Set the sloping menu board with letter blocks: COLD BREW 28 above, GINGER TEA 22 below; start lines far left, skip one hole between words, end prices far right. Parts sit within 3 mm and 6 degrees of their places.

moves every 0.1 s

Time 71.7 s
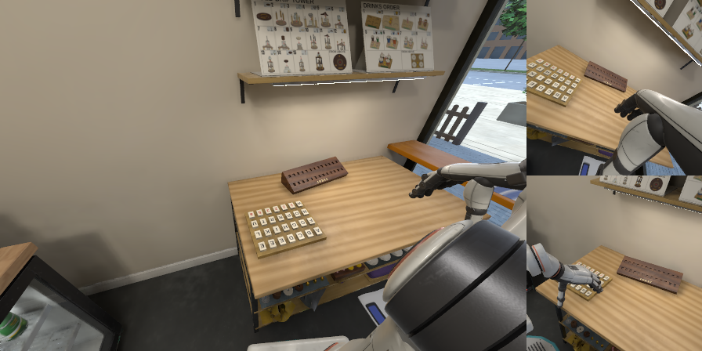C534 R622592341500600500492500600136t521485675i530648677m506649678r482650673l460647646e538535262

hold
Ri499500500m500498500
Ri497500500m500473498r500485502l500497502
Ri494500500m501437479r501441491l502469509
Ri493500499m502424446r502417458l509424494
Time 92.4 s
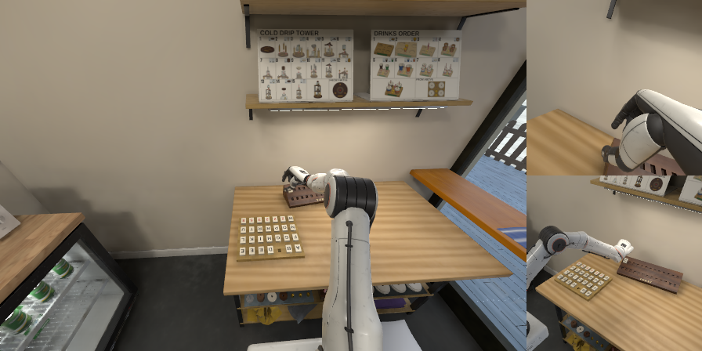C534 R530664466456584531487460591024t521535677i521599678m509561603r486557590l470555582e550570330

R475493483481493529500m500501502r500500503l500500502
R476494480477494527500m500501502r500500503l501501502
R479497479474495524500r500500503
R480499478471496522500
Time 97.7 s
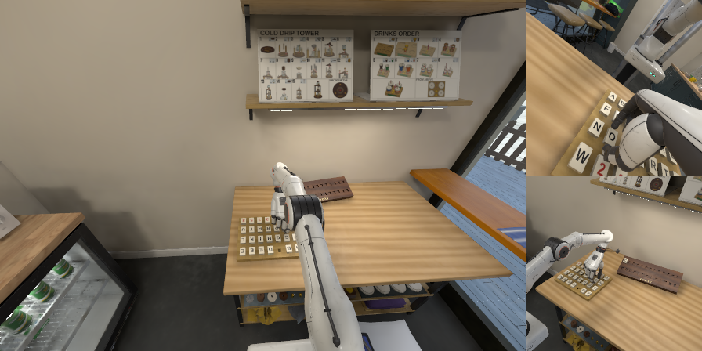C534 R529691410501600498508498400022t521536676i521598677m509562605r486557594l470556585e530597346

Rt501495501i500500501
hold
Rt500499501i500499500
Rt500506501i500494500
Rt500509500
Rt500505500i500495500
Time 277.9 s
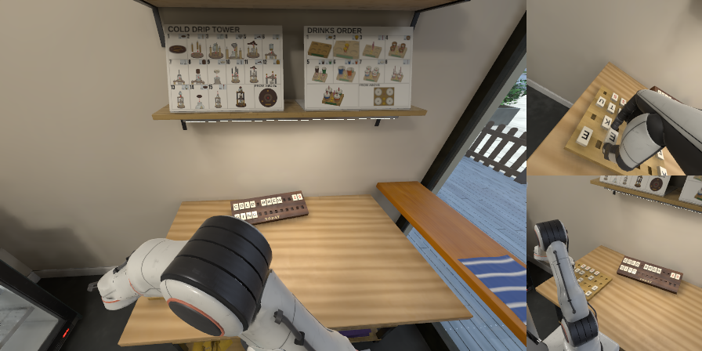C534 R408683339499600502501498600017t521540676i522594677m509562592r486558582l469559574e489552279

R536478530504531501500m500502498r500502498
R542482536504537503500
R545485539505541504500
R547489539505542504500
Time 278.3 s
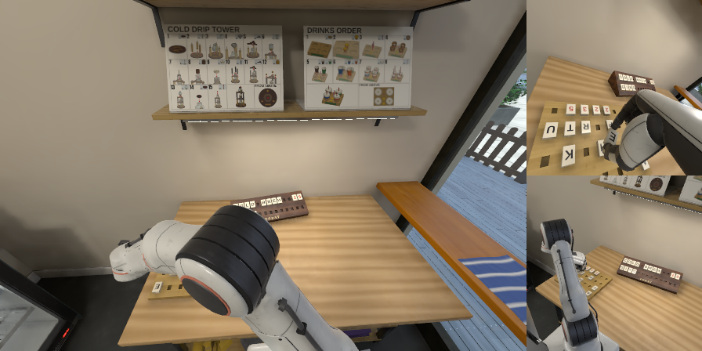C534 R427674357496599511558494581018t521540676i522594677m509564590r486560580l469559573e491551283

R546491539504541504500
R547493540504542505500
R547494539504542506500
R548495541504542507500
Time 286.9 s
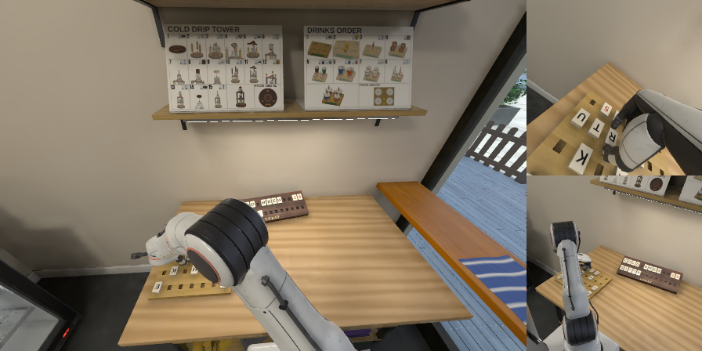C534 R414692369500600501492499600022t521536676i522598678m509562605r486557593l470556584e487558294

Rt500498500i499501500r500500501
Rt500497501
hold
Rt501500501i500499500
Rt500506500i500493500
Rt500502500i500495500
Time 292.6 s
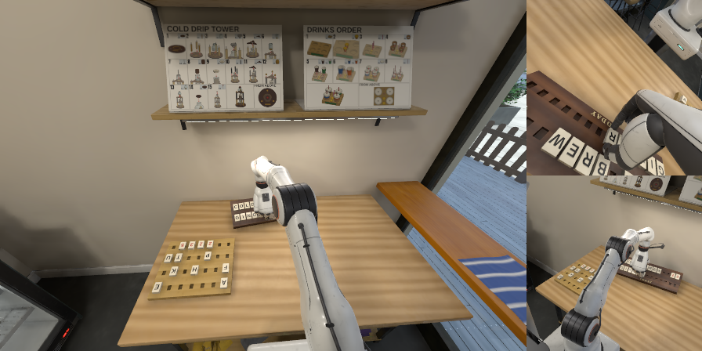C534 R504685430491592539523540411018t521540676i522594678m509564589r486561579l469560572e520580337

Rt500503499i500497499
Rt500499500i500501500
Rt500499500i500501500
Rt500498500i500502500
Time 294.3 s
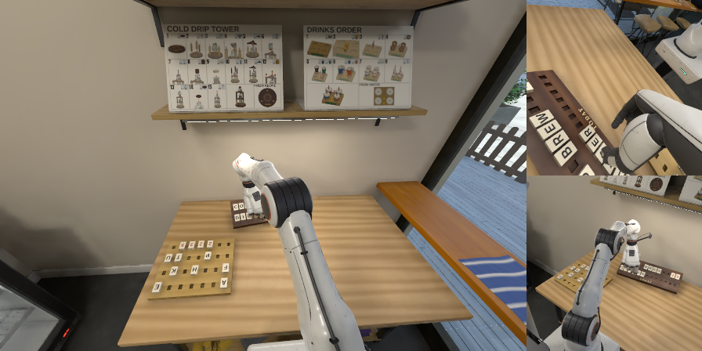C534 R494673419491593535551535421026t521533676i521599678m509562597r487558585l469557577e513570327

R451491470497462483500m499500507r499499504l500500504
R450494470497461484500m500500503r499500503l500501504
R450495471497461486500m500501503r500500503l501500502
R450496471497461487500r500500503l501500502
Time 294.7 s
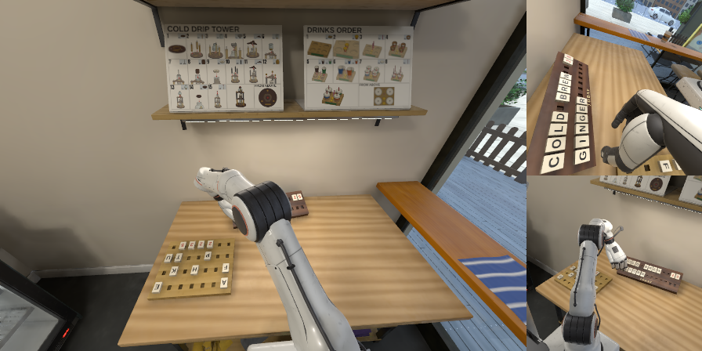C534 R473670406494596527592516465027t521533677i522601678m509561604r486558591l469557582e499565317

R451498472497461487500r500500503l501499501
R450499471497459488500m500500501r500499502l500499501
R451499473497460490500l500499501
R451500473497460492500
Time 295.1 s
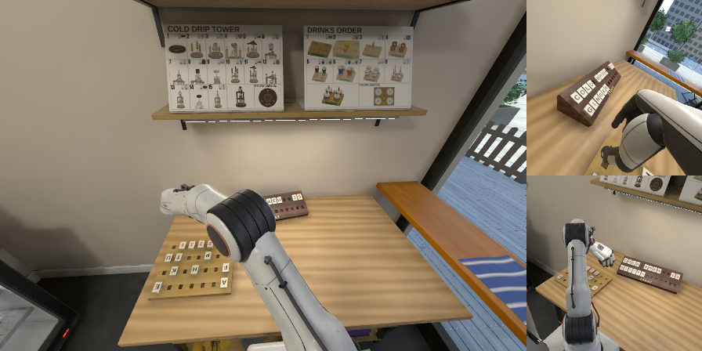C534 R448670393497598518594496533027t521533677i522601678m509562605r486557593l469555584e491562305

R450502472496459492500
R450502472496459493500
R450504473496459495500
R451505474495459496500
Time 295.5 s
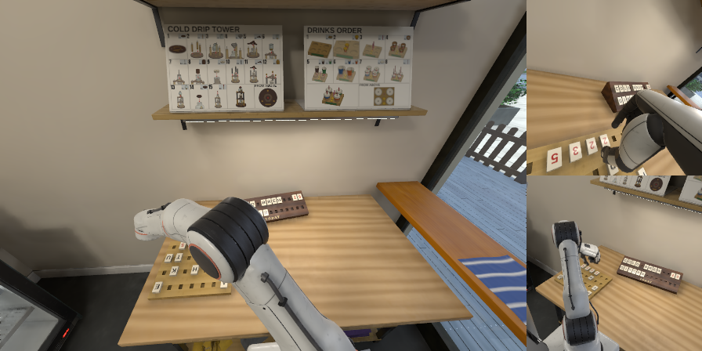C534 R426672381500599510556492583027t521533677i522601678m509562605r486557593l469555584e487559296

R452507474495459497500
R454510475495461499500
R458514477495465500500
R469520484496474501500
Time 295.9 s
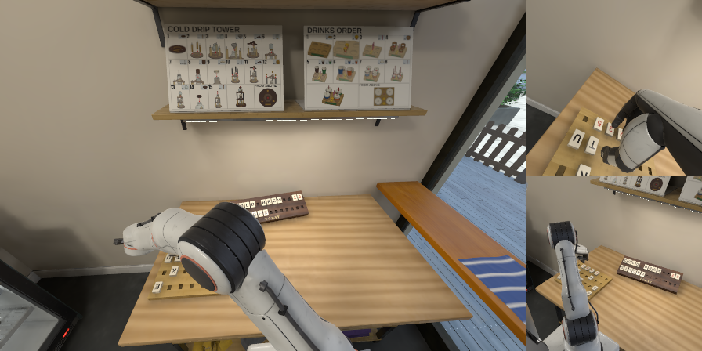C534 R406678370502600503502497600027t522533677i522601678m509562605r486557593l469555584e486558291

R482524490498484502500
R492520495499492502500
R499513498
R501506501
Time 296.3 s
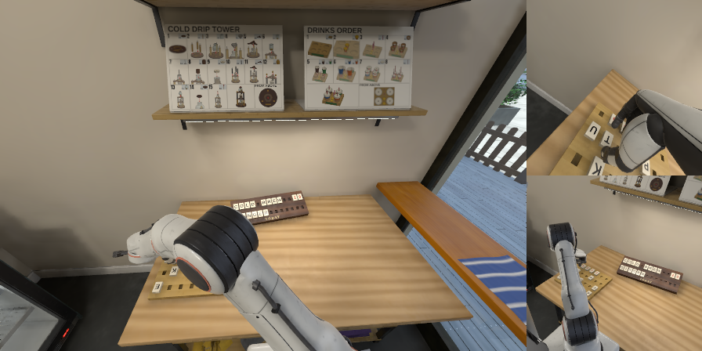C534 R403686368501600502492499600027t522533677i522601678m509562605r486557593l469555584e484560292

R502503501
hold
hold
hold
R501501499t500502500i500499500
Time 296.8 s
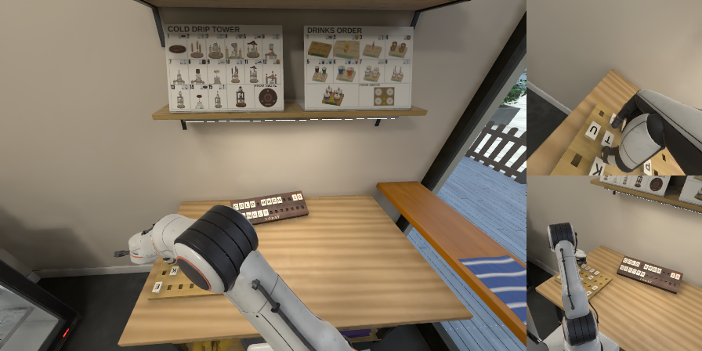C534 R403687368501600501492499600027t522533677i522601678m509562605r486557593l469555584e483561293

R501503499499501501500t500506499i500495499m500500498r500500498l501500499
R501507499t500502500i500499500m499500500r500500501l501500500
R501510500t500499500i500499500m500500501r500500501
R501510500m500500501l500500501
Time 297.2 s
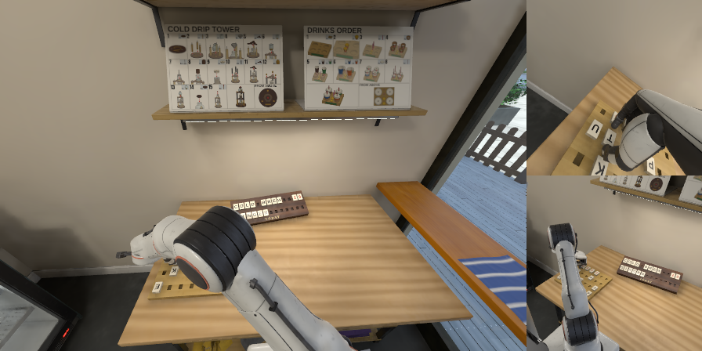C534 R403690368500600500493500600023t522536677i522599678m509561605r486557594l470555584e482562294

R501507500
R501503499
hold
Rt500498500i499501500
hold
Rt500502500i499499500
Rt501508500i500493500
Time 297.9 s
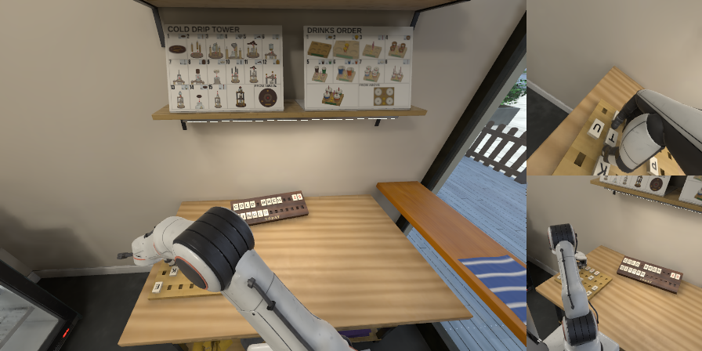C534 R403692368499600500493500600023t521535676i522598678m509561605r486557594l470555585e482563294

Rt500510500i500490500
Rt501502500i500498500
Rt501506498i501495498m500500498r500500498l501501498
Rt501511497i501491497m500499495r500500496l501501496
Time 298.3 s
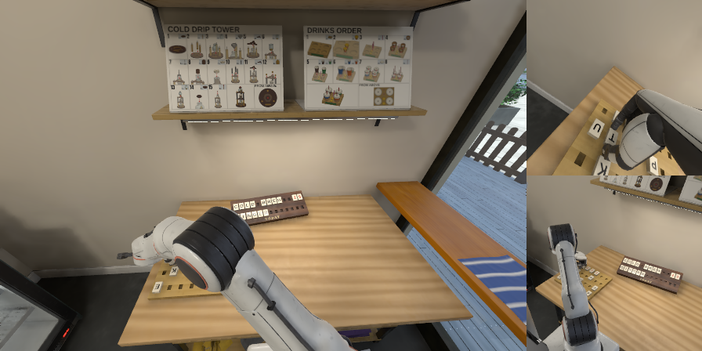C534 R403691368499600500493500600019t521538677i522594678m509562605r486557593l470556584e482563294

Rt501512497i501490497m500500495r500500496
R502500500m500500495r500500496l501501496
R502498500m500500495r500500496l501501497
R502494499t501512498m500500496r500501496l501501497
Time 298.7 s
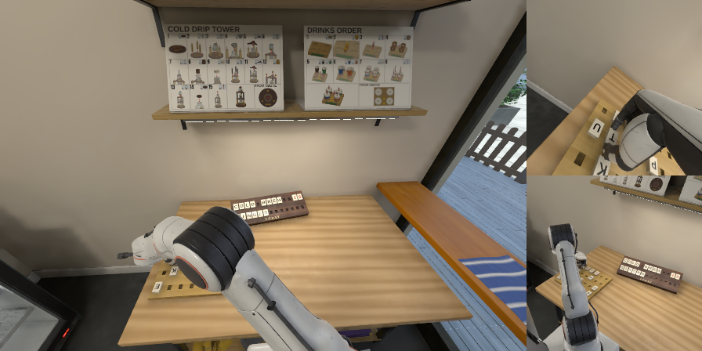C534 R403691368500600500493500600017t521539676i522594677m509561598r486557588l470557579e482563294

R502488499i501490498m500500496r500501496l500501497
R506478502501503500500t501511498m500500496r500501496l500500497
R513472505502508500500m500500496r499501496l500501497
R526473511502518501500m500501496r499501496l500501497
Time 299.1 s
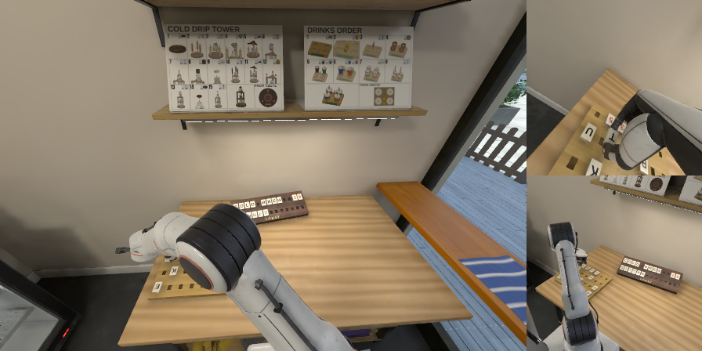C534 R406683369499600502499498600016t521540676i521594678m509561592r486558583l470558575e485559292

R539478517503527502500
R548482522504533502500m500502498r500502498l500501498
R552485524504537502500
R553488524504538503500
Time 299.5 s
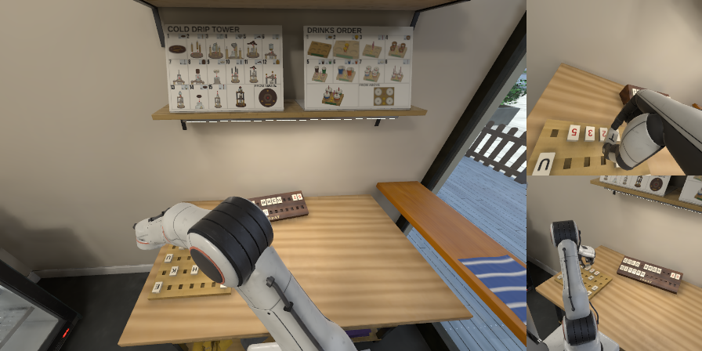C534 R424675379497600508545494589017t521540676i521594678m509564589r486560580l469560572e489556294

R554491524504538503500
R554492525504539504500
R555493526504539505500
R555495525504538506500
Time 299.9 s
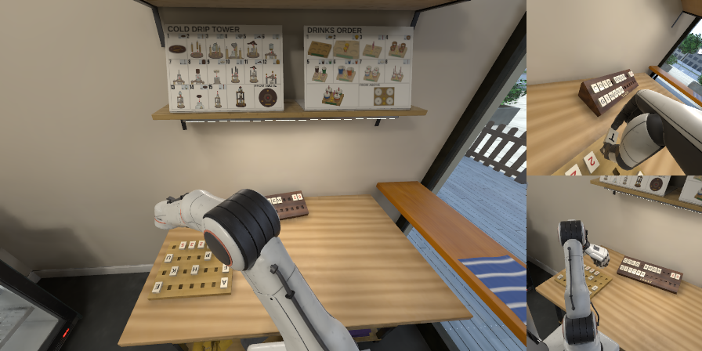C534 R447671390496599516587496550018t521540676i521594678m509564589r486560580l469560572e493558300

R556496525503539507500
R554496525503538508500
R555497526503538508500
R556498526503538509500
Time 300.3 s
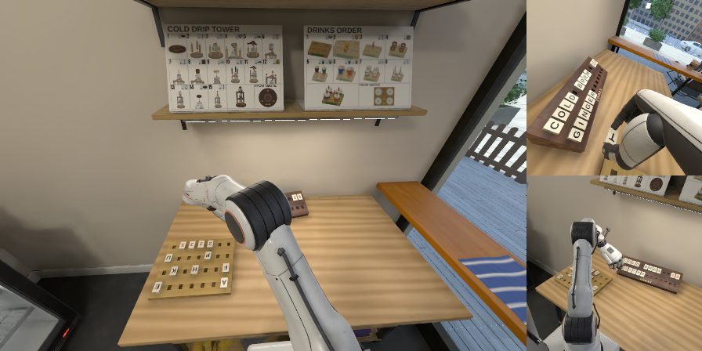C534 R468670400495597523600505501018t521540676i521594678m509564589r486560580l469560572e499560310

R555498526503537511500
R555499526502536512500
R555500526502536512500
R554502526502536513500
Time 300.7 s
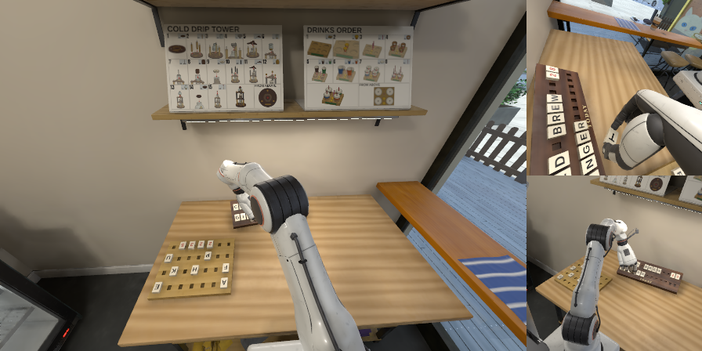C534 R494670414494595531578524443018t521540676i521594678m509564589r486560580l469560572e510564321

R553504526503535514500
R550506526503532514500
R544508525502528513500
R532514521502521510500
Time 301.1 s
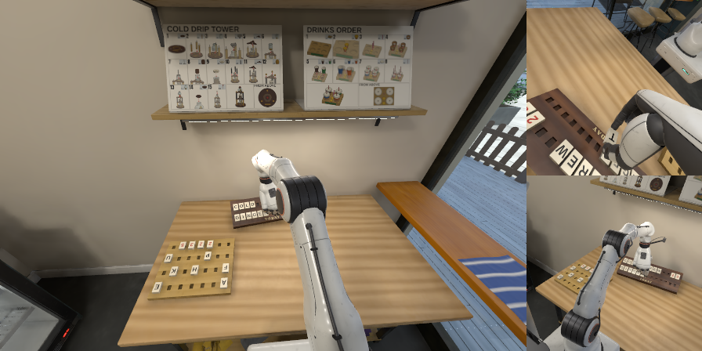C534 R515673426492592537535538414018t521540676i521594678m509564589r486560580l469560572e523571331

R520518517502513507500
R508516511501505503500
R502511506
R499505502
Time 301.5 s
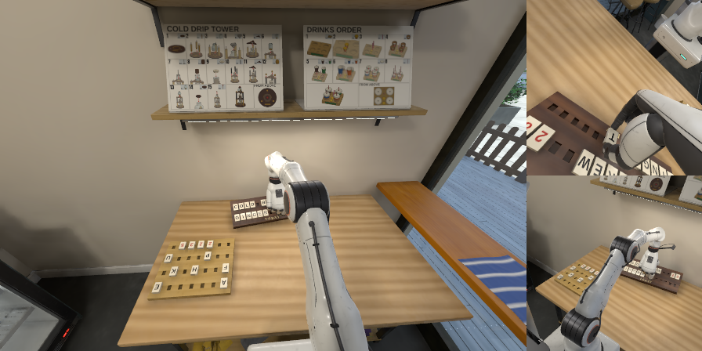C534 R520680431491592539521540411018t521540676i521594678m509564589r486560580l469560572e527578336

hold
R500498499501500500500t500510497r499501499
hold
hold
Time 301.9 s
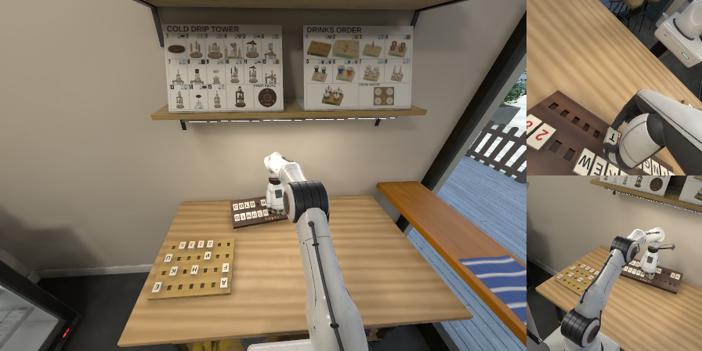C534 R520680432492591540521541411018t521540676i521594678m509564589r486560579l469560572e527578336

hold
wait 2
R500499498
hold
R500499499
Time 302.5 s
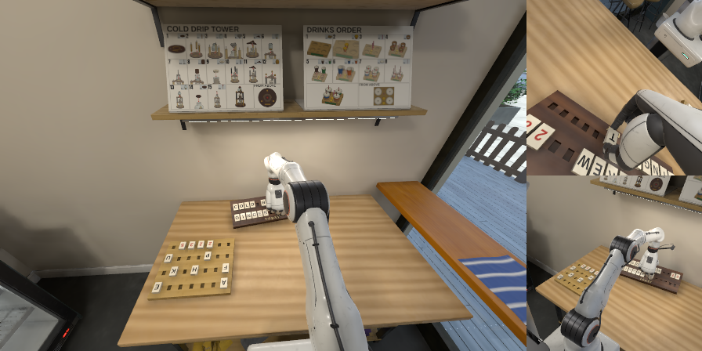C534 R520680432492591540521541411018t521540676i521594678m509564589r485561579l469560572e527577336

hold
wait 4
R501502500
R501506502499499501500
R501508503
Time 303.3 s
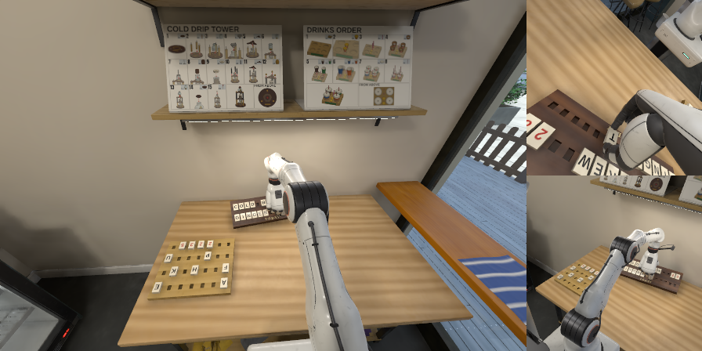C534 R519682432491592539522540411018t521540676i521594678m509564589r485561579l469560572e527579337

R501508503500500500500
R500505502
R500503501
hold
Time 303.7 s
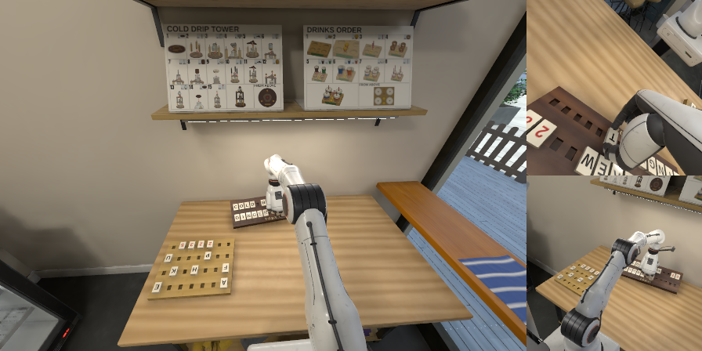C534 R519685433491592539522540411018t521540676i521594678m509564589r485561579l469560572e527582339

R500499499
hold
hold
Rt500508498i501492498
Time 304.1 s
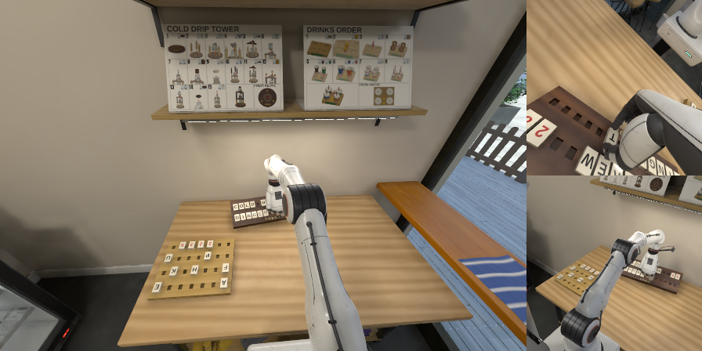C534 R519685433491592539522540411018t521540676i521594678m509564589r485561579l469560572e527582339

Rt500503500i500497500
Rt500499500i500501500
Rt500499500i500501500
Rt500498500i500502500
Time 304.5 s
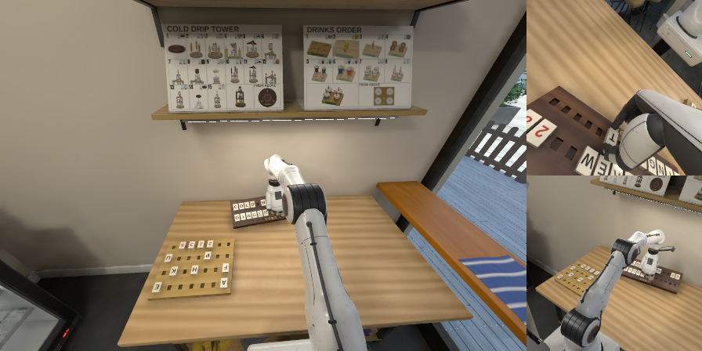C534 R519685433491592539522540411020t520538676i521596678m509564589r485561579l469560572e527582339

Rt500498500i500502500
Rt500497500i500503500
Ri500502500m500499503r500499502l500499502
Rt500498500m500499505l501498503
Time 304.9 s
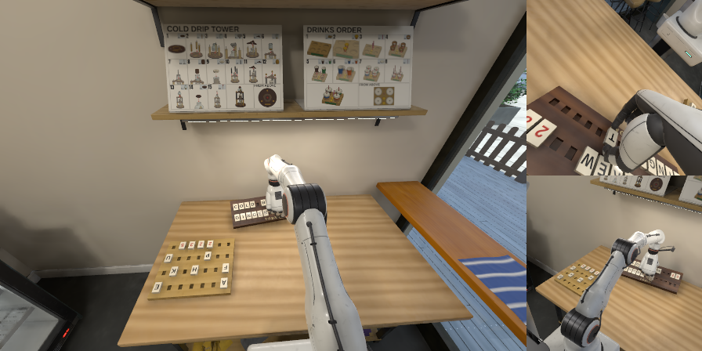C534 R519685433491592539522540411024t520536676i521599678m509563591r485560580l468559573e527582339

Rt501498500r500499502l501498503
R501498499r501499502l500499502
R501494497t501497500r501500502
R501489495r500500502l501500501
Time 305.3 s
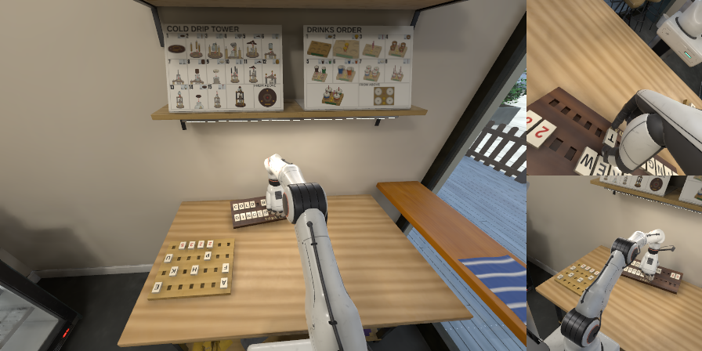C534 R519683433491592539522540411025t521534676i521599678m509563594r486559583l468558576e527581338

R495483492500496500500r499500501
R486478490501491499500m500500502r499499502l501500502
R468477490502482497500i500501500m500498505r500498504
R453479491502474495500t500500501m500498506r500499506l500500504
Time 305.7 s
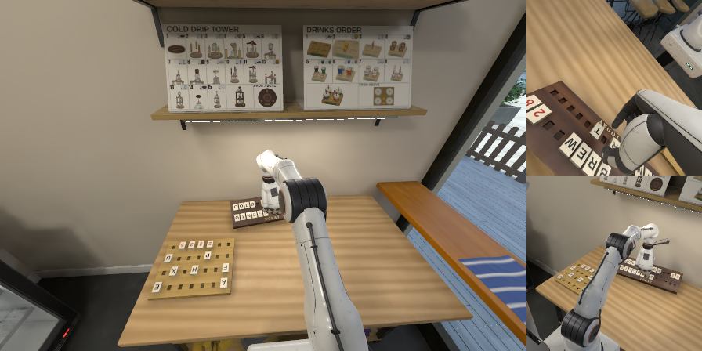C534 R512675430486591539536541416026t521533676i521599678m509562596r486558586l469557577e523573333

R443480489502470494500m500498505r500500506l500500504
R441480486502468494500m500500503
R439480482503467494500m500500503r500500503l500500502
R440482479503467494500m499501503l500499502
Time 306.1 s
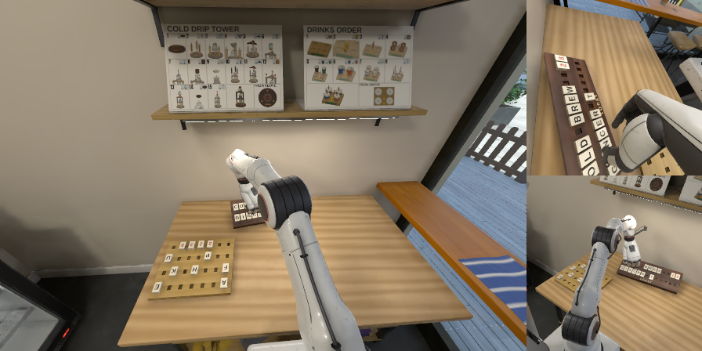C534 R483666423476591532578538450026t521533677i521600678m509560602r486557592l469557582e512567324

R440485476502466494500r500500502
R441487474502466493500m500501502r500500501l501499501
R442491471502467493500m500501502l501499501
R443494468502467493500m500501502
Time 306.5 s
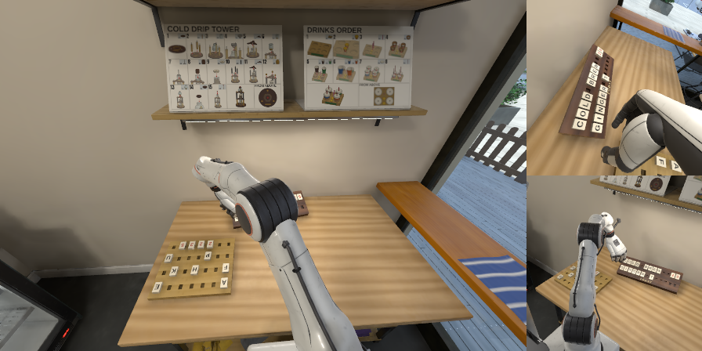C534 R456662410472594521596529497027t521533677i521601678m509561604r486557594l469556584e502562314

R444497465502466492500l501499501
R445500463503466492500
R449504461503467492500
R449507458502467492500
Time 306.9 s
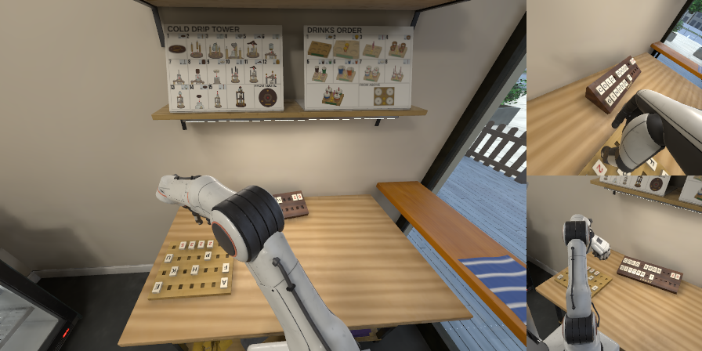C534 R433663393477597510587516547027t521533677i521601678m509561605r486557594l470555584e494558303

R452510456502468493500
R454513453502468493500
R456516450502468493500
R459518448502468493500
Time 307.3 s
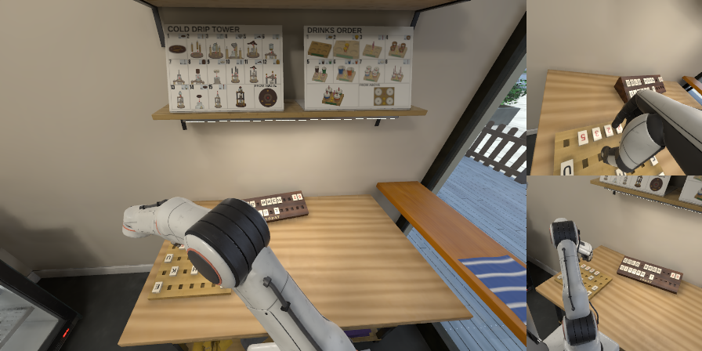C534 R415669375485599504560506580027t521533677i521601678m509561605r486557594l470555584e488557293

R463519447501470494500
R467519445501471495500
R471520446501472495500
R476519448500474495500
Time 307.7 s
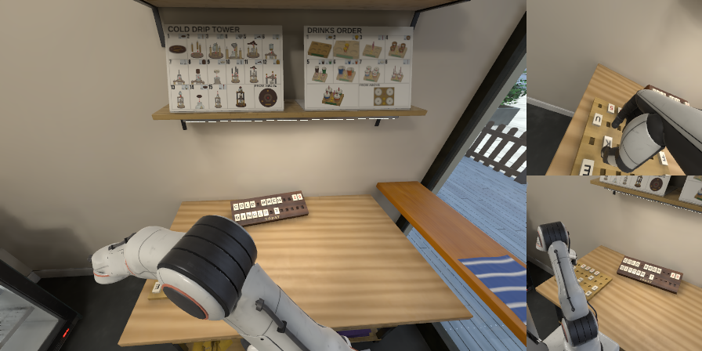C534 R399679348496600502513499599027t521533677i521601678m509561605r486557594l470555584e484557284

R482517455500478496500
R488513465500483498500
R494512480499491499500
R499510494
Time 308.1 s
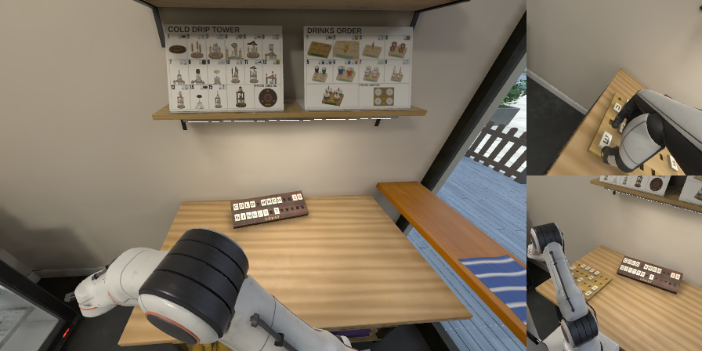C534 R394685336500600502492498600027t521533677i521601678m509561605r486557594l470555584e481557279

R501507501
R502503501499500501500
hold
hold
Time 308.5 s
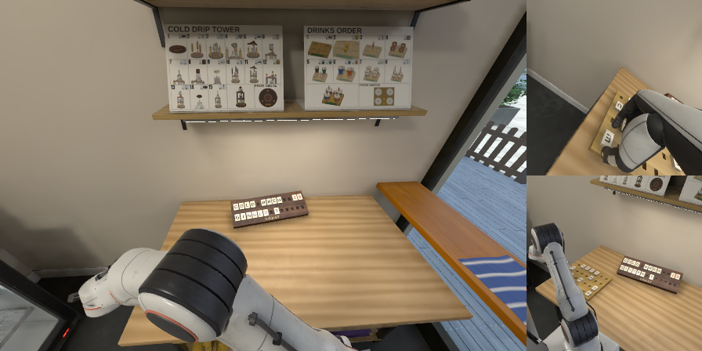C534 R394687336500600501492499600027t521533677i521601678m509561605r486557594l470555584e481558279

hold
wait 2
R501499501
hold
hold
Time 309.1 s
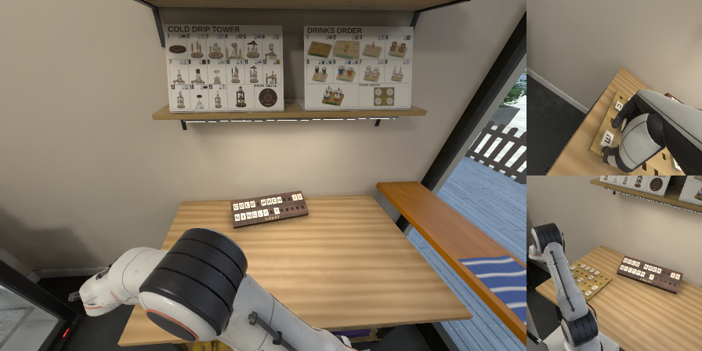C534 R395686336500600501492499600027t521533677i521601678m509561605r486557594l470555584e481558279

hold
R501501500t500503500i500498500
R500503501501500499500t501507499i501494499m500500498r500500498l500501498
R500507501t500502500i500498500m500501500r500499500l500501500
R500510500t500498500r500500501l500500501
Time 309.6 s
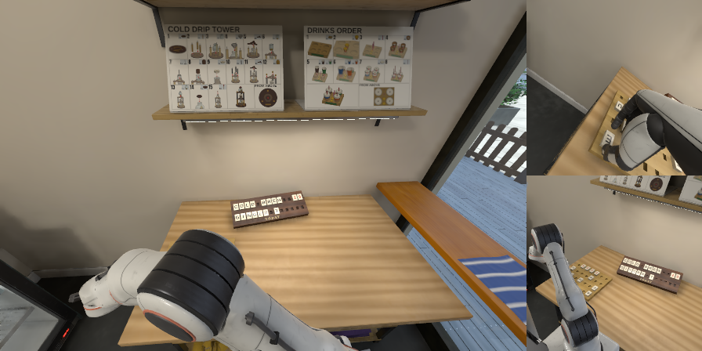C534 R394688337501600501492499600020t522538676i522597678m509561604r486557593l470556583e480559280

R501510500r500500501
R501507500m500500501
R501503500
hold
